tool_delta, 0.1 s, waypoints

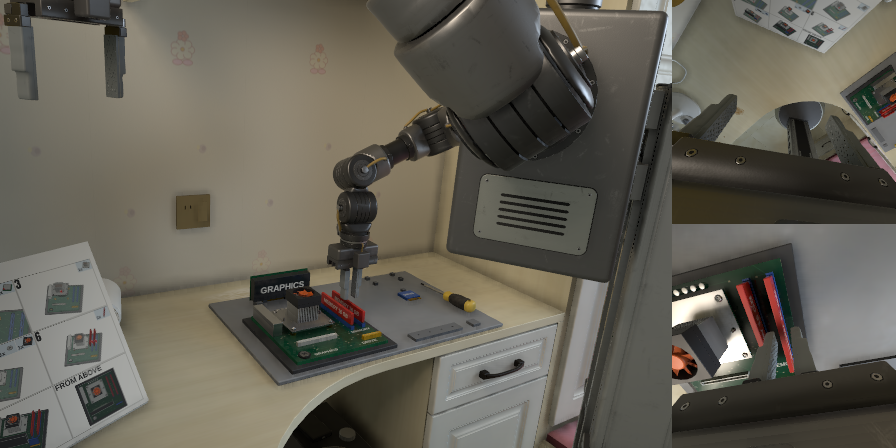R 68 507 1208, 0 100 0, 85 0 53, 19. L -301 45 661, 0 100 0, 41 0 91, 110. Base. Camera 1351, 2 27 96, 100 -7 0

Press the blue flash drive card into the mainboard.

R505515481500499502500 L500500500 B500500500
